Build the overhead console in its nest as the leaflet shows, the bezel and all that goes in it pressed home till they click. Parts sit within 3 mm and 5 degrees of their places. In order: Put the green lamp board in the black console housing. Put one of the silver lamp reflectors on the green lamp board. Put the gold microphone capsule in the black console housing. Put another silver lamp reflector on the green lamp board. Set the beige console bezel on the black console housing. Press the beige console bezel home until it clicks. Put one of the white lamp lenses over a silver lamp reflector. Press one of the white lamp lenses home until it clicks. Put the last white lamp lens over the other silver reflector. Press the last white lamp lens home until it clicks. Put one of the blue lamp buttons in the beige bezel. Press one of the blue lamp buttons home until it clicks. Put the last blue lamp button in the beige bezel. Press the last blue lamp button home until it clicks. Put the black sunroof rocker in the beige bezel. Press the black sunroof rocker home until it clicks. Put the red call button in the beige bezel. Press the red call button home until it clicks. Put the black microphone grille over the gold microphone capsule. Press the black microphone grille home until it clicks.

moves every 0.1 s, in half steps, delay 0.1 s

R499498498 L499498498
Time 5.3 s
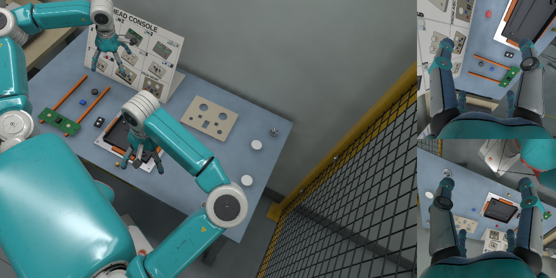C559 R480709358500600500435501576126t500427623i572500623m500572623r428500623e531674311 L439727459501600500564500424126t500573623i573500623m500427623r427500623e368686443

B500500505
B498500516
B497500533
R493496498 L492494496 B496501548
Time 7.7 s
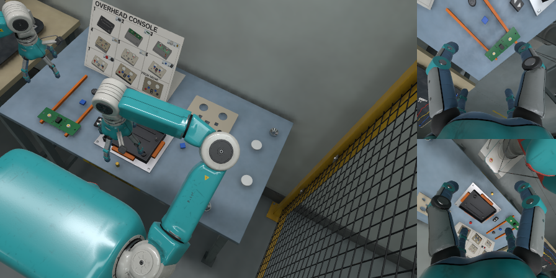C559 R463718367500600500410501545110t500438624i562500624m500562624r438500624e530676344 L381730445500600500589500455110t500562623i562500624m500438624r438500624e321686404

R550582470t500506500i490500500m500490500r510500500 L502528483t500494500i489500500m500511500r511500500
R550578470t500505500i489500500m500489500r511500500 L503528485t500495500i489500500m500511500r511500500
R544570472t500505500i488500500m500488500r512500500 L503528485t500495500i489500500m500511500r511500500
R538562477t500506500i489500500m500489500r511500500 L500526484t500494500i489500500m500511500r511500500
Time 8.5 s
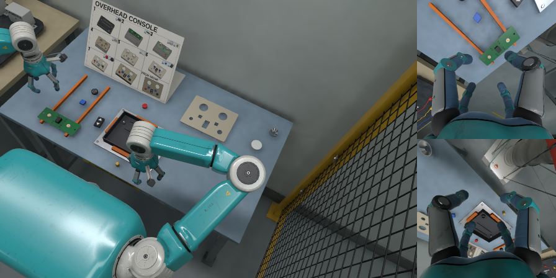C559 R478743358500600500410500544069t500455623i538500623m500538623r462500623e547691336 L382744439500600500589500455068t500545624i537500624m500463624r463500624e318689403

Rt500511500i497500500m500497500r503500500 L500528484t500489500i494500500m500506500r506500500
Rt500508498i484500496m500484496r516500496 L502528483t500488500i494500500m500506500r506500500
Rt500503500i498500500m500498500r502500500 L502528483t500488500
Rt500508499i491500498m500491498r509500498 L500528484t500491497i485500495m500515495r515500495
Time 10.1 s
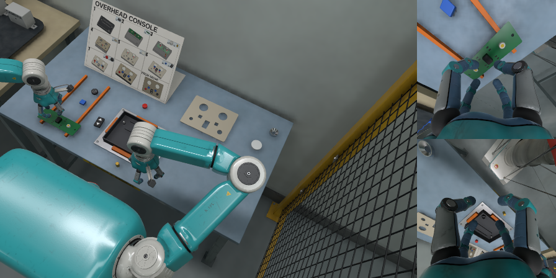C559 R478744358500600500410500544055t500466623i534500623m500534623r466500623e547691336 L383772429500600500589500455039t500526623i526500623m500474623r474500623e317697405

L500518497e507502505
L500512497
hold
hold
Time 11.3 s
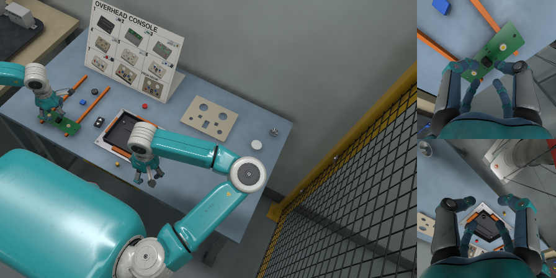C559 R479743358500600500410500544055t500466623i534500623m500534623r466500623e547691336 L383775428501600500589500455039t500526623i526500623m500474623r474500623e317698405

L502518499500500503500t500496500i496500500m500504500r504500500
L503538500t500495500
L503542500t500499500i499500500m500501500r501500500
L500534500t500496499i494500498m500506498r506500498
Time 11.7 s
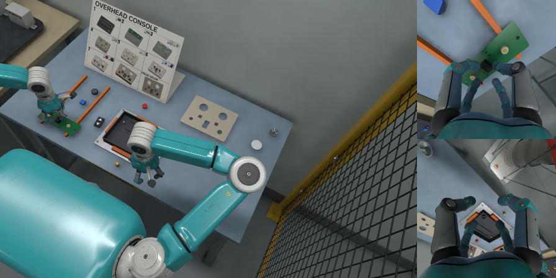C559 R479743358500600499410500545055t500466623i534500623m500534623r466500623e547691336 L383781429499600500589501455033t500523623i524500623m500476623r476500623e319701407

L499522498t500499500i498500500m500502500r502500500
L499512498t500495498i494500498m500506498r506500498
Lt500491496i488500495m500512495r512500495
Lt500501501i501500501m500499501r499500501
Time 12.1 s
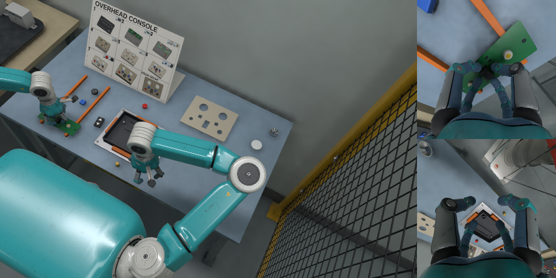C559 R478743358500600500410500544055t500466623i534500623m500534623r466500623e547691336 L383785428499600500589501455021t500518621i518500621m500483621r482500621e320702408

Lt500501502i505500502m500499502r495500502
Lt500500502i505500502m500498503r495500502
Lt500497501m500502501
Lt500496500m500504500
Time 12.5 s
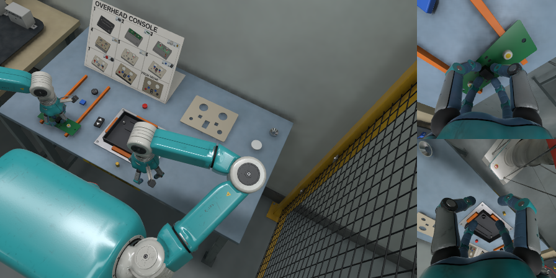C559 R478743358500600500410500545055t500466623i534500623m500534623r466500623e547691336 L383785428499600500589501455021t500517623i522500623m500483623r478500623e320702408

Lt500496500m500504500
Lt500498499i496500499m500503499r504500499
Lt500494497i489500496m500508496r511500496
Lt500499500i496500500m500502500r504500500
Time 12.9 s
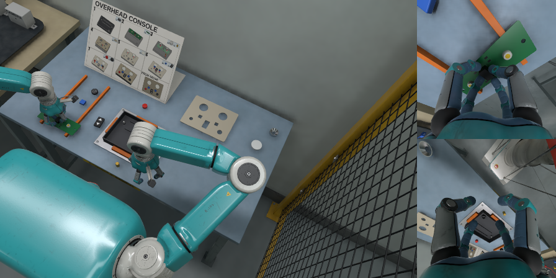C559 R479743358500600500410500545055t500466623i534500623m500534623r466500623e547691336 L383785428499600500589501455013t500514622i518500622m500486622r482500622e320702408

Lt500502501i498500501m500498501r502500501
Lt500497499i497500499m500505498r503500499
Lt500492495i489500494m500512493r511500494
Lt500487493i483500490m500518489r517500490
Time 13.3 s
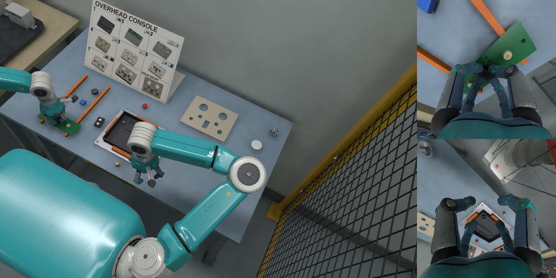C559 R479743358500600500410500545055t500466623i534500623m500534623r466500623e547691336 L383785428499600500589501455012t500513622i517500622m500487622r483500622e320702408

Li484500491r516500491
Lt500490494i485500492m500516491r515500492
hold
hold
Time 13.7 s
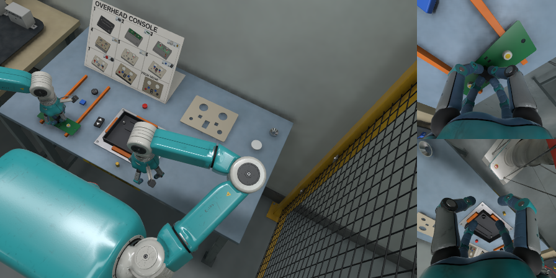C559 R479743358500600500410500545055t500466623i534500623m500534623r466500623e547691336 L383785428499600500589501455011t500512622i516500621m500488621r484500621e320702408

L499484498
L500466497
L500442497
L499430498
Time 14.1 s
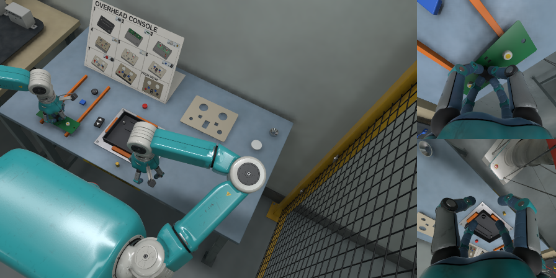C559 R479743358500600499410500545055t500466623i534500623m500534623r466500623e547691336 L383778428499600500589501455011t500512622i516500621m500488621r484500621e319700407

L499452498
L499482498
hold
hold
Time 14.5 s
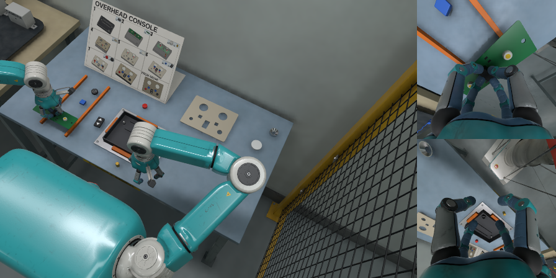C559 R479743358500600499410500545055t500466623i534500623m500534623r466500623e547691336 L383773428499600500589501455011t500512622i516500621m500488621r484500621e318697405

hold
L516478498
L536462497
L567464495e549494535
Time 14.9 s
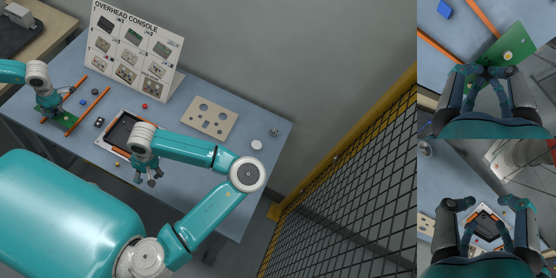C559 R478743358500600500410500545055t500466623i534500623m500534623r466500623e547691336 L387769428499600500589501455011t500512622i516500621m500488621r484500621e320697407

L592478493e574502551
L602488493e586510554
L603494492e593512549
L605496490
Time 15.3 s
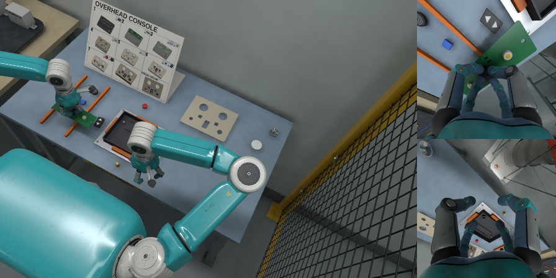C559 R479743358500600500410500545055t500466623i534500623m500534623r466500623e547691336 L408766427499600500589501455011t500512622i516500621m500488621r484500621e338698418

L605498490
L603498492
L603496492
L605496490
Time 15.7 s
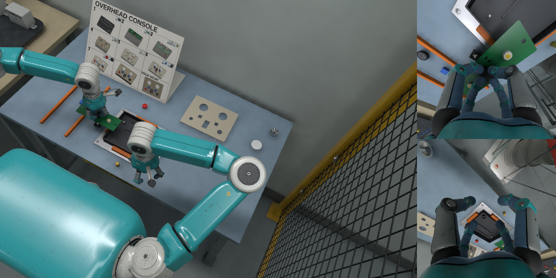C559 R479743358500600499410500545055t500466623i534500623m500534623r466500623e547691336 L431766425499600499589501455011t500512622i516500621m500488621r484500621e360701424

L605498490
L603502492502500499500
L601510491
L583524492
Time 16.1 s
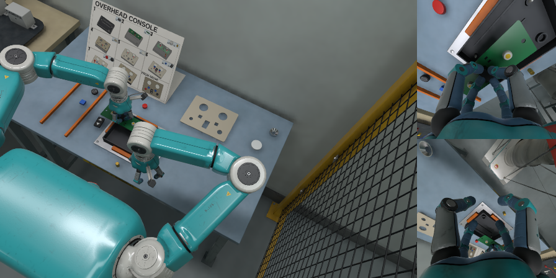C559 R479743358500600500410500545055t500466623i534500623m500534623r466500623e547691336 L454767423499600500589501455011t500512622i516500621m500488621r484500621e383704424

L563538493
L535542495e538520490
L514538499
L504520499
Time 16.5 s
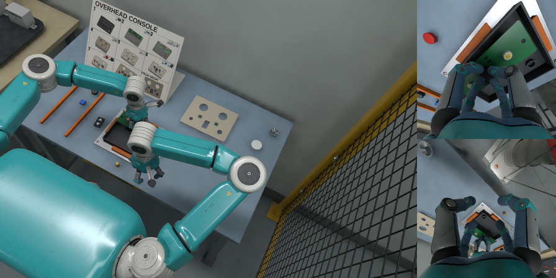C559 R479743358500600500410500545055t500466623i534500623m500534623r466500623e547691336 L464776422499600500589501455011t500512622i516500621m500488621r484500621e393709421

hold
L499498498
hold
L498498497
L498508494500498497500
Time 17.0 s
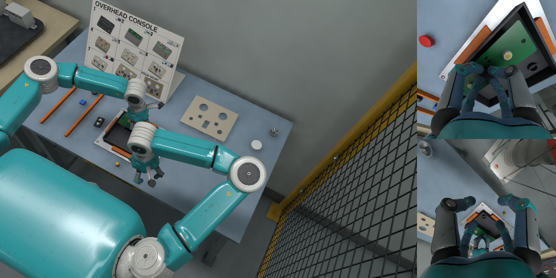C559 R479743358500600499410500545055t500466623i534500623m500534623r466500623e547691336 L464777422499600500589500455011t500512622i516500621m500488621r484500621e393710421

L499518493
L499522496
L500518497
L499514498
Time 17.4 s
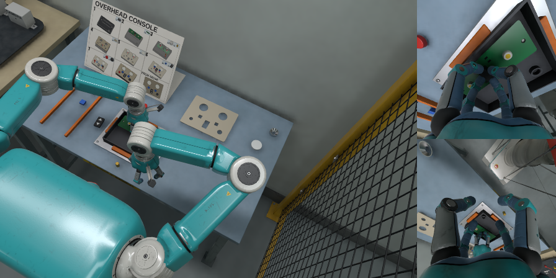C559 R479743358500600499410500545055t500466623i534500623m500534623r466500623e547691336 L464782422501600500590499456011t500512622i516500621m500488621r484500621e393712421

L499512498
L499510498
hold
hold
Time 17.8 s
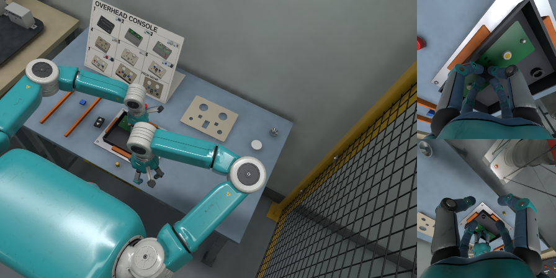C559 R478743358500600500410500545055t500466623i534500623m500534623r466500623e547691336 L464783421501600500590499456010t500512622i516500621m500488621r484500621e393713421

L499496498
L499482498
L499476498
L499476498
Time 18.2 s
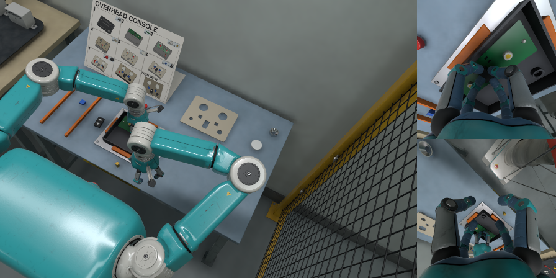C559 R479743358500600499410500545055t500466623i534500623m500534623r466500623e547691336 L464781421501600500590499456010t500512621i516500621m500488621r484500621e392712421

L499484498
hold
hold
hold
L502498499499502498500
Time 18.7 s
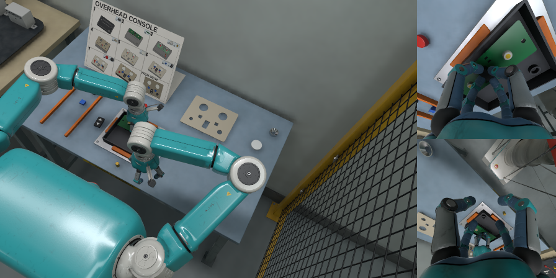C559 R479743358500600499410500545055t500466623i534500623m500534623r466500623e547691336 L464780421501600500590499456010t500512621i516500621m500488621r484500621e392711421

L502506499
L499514498
L499516498
L499514498
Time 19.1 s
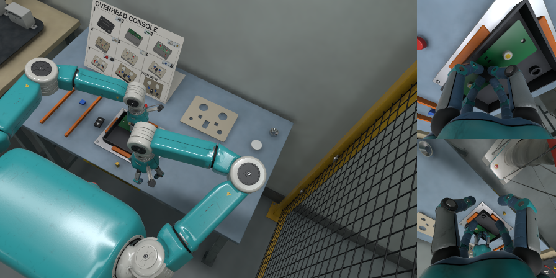C559 R479743358500600499410500545055t500466623i534500623m500534623r466500623e547691336 L464782422501600499589499455010t500512621i516500621m500488621r484500621e392713421

hold
L499500498
hold
hold
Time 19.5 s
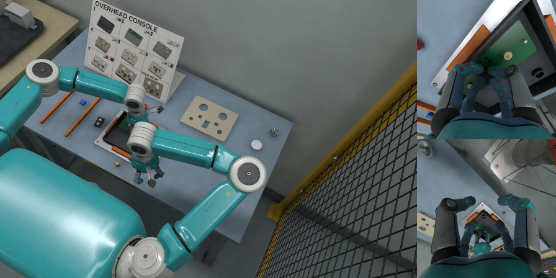C559 R479743358500600499410500545055t500466623i534500623m500534623r466500623e547691336 L464784422501600499589499455010t500512621i516500621m500488621r484500621e392714421

Lt500495498i492500497m500508496r508500497
Lt500499500i499500500m500501500r501500500
Lt500501500i501500500m500499500r499500500
Lt500503500i502500500m500497500r497500500
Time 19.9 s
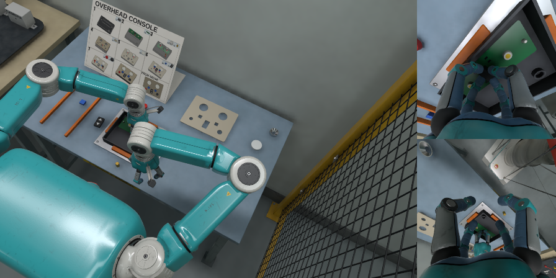C559 R479743358500600500410500545055t500466623i534500623m500534623r466500623e547691336 L464784421501600499589498455012t500513622i517500622m500487622r483500622e392713421

L499498498t500504499i503500499m500497499r496500499
Li504500500m500497500r497500500
Lt500502500i504500500r499500500
Lr502500500
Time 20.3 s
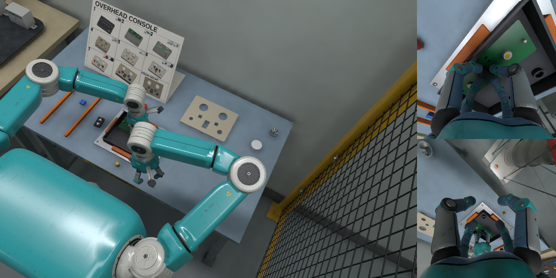C559 R479743358500600500410500545055t500466623i534500623m500534623r466500623e547691336 L464784421501600499589499455019t500517621i519500621m500484621r480500621e392713421

Li504500500
Li504500501
hold
hold
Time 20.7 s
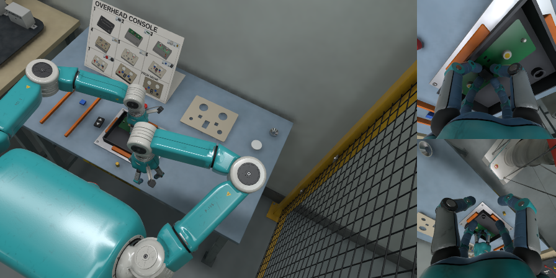C559 R479743358500600500410500545055t500466623i534500623m500534623r466500623e547691336 L464784421501600499589499455021t500518622i520500621m500483622r482500621e392713421

Lt500505501i508500502m500494501r496500501
Lt500506501i511500502m500493501r495500501
Li512500503
Li513500503m500496501r497500501
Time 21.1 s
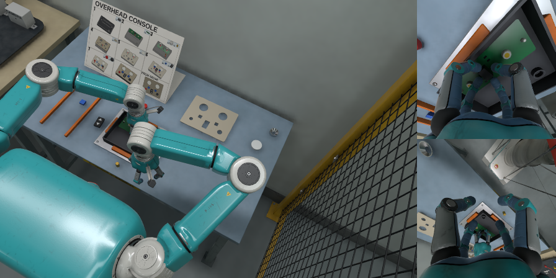C559 R478743358500600500410500545055t500466623i534500623m500534623r466500623e547691336 L464783421501600499589499455030t500522623i523500621m500479623r478500622e392713421

Li511500503r498500501
Lt500501501i511500503
Lt500501500i511500502
Li511500502
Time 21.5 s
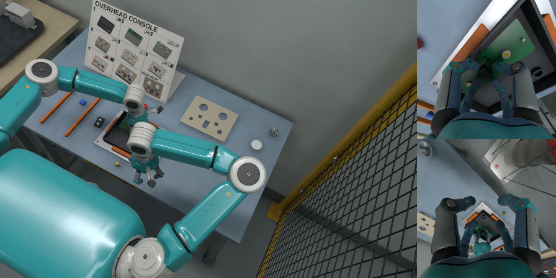C559 R478743358500600500410500545055t500466623i534500623m500534623r466500623e547691336 L464783421501600500589498455034t500524623i526500623m500476623r476500623e392713421

Li511500502
R513504497 L501494502i512500502
R537514491 L501484502
R563524486 L501468502i511500502
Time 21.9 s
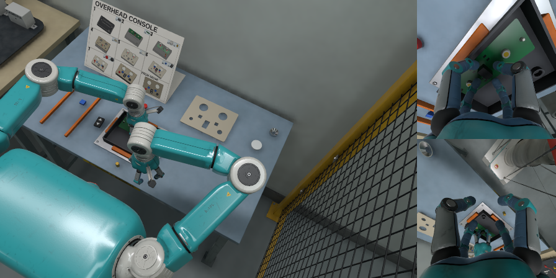C559 R481744358500600500410500545055t500466623i534500623m500534623r466500623e550693333 L464782421501600500589498455035t500524623i528500623m500476623r476500623e392712421

R583534479 L500452500
R594538476 L495444497500504500500i499500500
R598538475502500499500e556518397 L485444494500512500500i490500499
R597538477 L464450493498520501500i489500498
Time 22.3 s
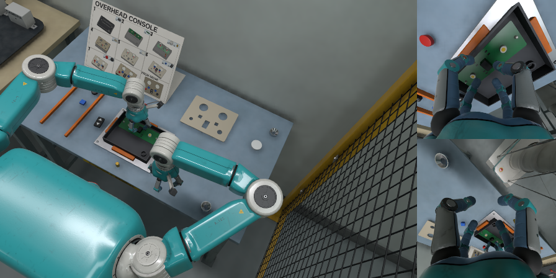C559 R499752353500600500410500545055t500466623i534500623m500534623r466500623e563698314 L463773421502600500588498453035t500524623i535500625m500476623r476500623e390707422

R595538478 L434458491500524503500i491500498
R593542479 L414468489501526502500i495500499
R589550477 L406482485500528500500
R575558481 L405492484498528501500
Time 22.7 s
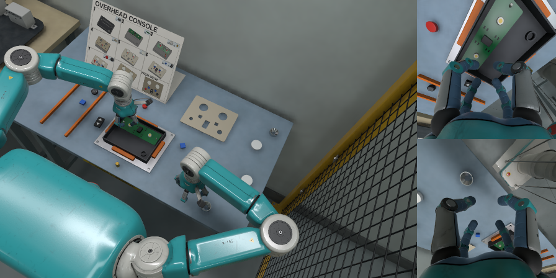C559 R520762349500600500410500544055t500466623i534500623m500534623r466500623e569702293 L448765420501600500578499437035t500524623i525500623m500476623r476500623e373702425

R556562486 L406494485498526501500
R535560493 L406494488498526501500
R516550495 L405494486501528502500e412484486
R505532496 L412492486501528502500e418480481
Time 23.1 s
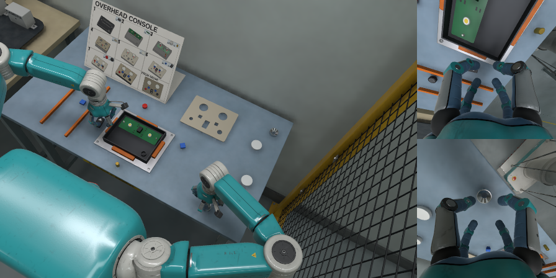C559 R531775347500600500410500544055t500466623i534500623m500534623r466500623e570706287 L428764417500600500563500422035t500524623i524500623m500476623r476500623e353700423

L420492487498526501500
L433496490498524501500
L451496493501520502500
L471496495501514502500
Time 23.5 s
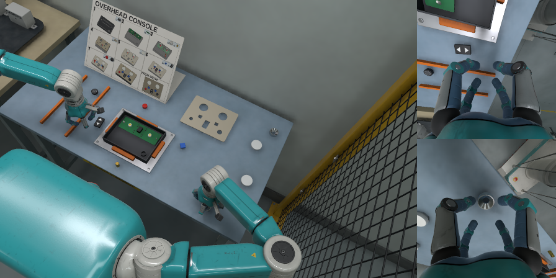C559 R531778346500600500410500544055t500466623i534500623m500534623r466500623e570707287 L411764415500600500547500412035t500524623i524500623m500476623r476500623e339697418

L488496497
R500498500 L496498498
hold
hold
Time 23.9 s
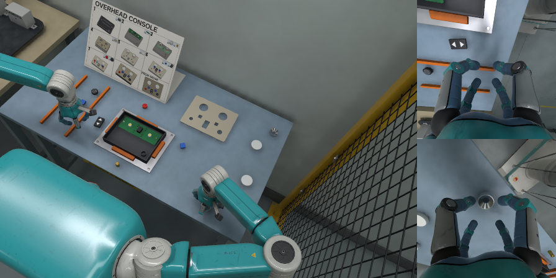C559 R531778346500600500410500544055t500466623i534500623m500534623r466500623e570707287 L409763414500600501543501410035t500524623i524500623m500476623r476500623e338697418

R500520497t500505500i496500500m500496500r504500500
R502540499
R500542500i496500500m500496500r504500500
R500532500t500504499i495500499m500495499r505500499
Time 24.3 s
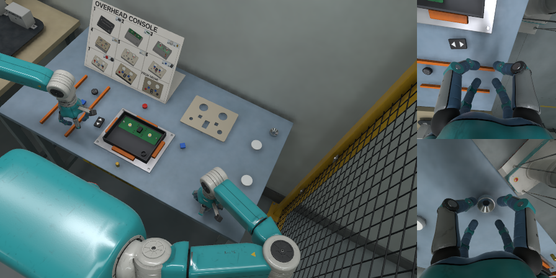C559 R531784346500600500410500544048t500470623i531500623m500531623r469500623e570711288 L409763414499600501543501410035t500524623i524500623m500476623r476500623e338697418

R499522498t500500499i498500500m500498500r502500500
R500514497t500499500
hold
hold
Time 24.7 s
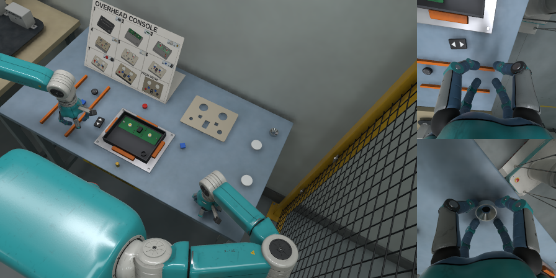C559 R531789346500600500410500545044t500471623i529500623m500529623r471500623e570713289 L409763414499600501543501410035t500524623i524500623m500476623r476500623e338697418

Rt500504500i497500500m500497500r503500500
Rt500505500i496500500m500496500r504500500
Rt500505500
Rt500505500i496500500m500496500r504500500
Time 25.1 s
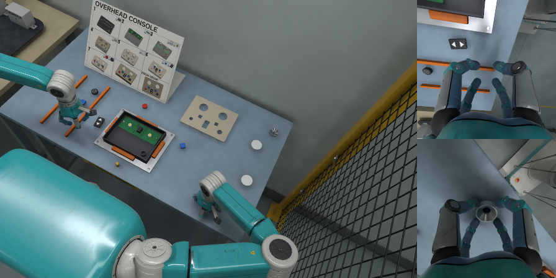C559 R531789346500600500410500544039t500475623i526500623m500526623r474500623e570713289 L409763414499600501543501410035t500524623i524500623m500476623r476500623e338697418

Rt500505500i496500500m500496500r504500500
Rt500499500i496500500m500501500r504500500
Rt500502499i498500499m500497499r502500499
Rt500507497i492500497m500490497r508500497
